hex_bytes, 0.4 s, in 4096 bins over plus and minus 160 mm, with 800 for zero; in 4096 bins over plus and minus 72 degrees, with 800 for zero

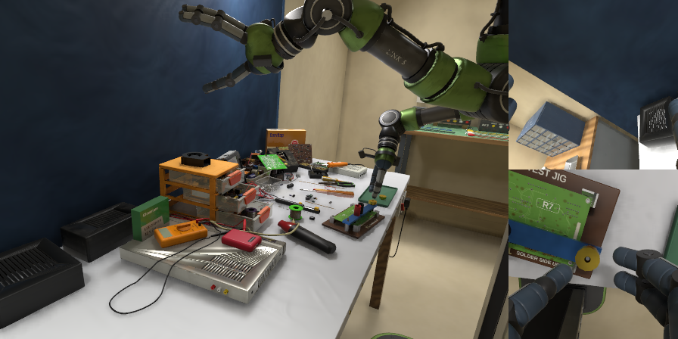R 424 385 1028, -11 99 2, 34 2 94, 34, tips 0 -27 145, 12 25 147, -12 25 147. L -99 -20 628, -99 9 15, 15 83 53, 126, tips 0 75 145, 12 -74 147, -12 -74 147. Base. Camera 475, 1 30 95, 100 -3 0

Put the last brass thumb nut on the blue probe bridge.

6ECAB677B8157BD3A5B90800800800800800800800800800800801803800800800000800800800800800800800800800800800800
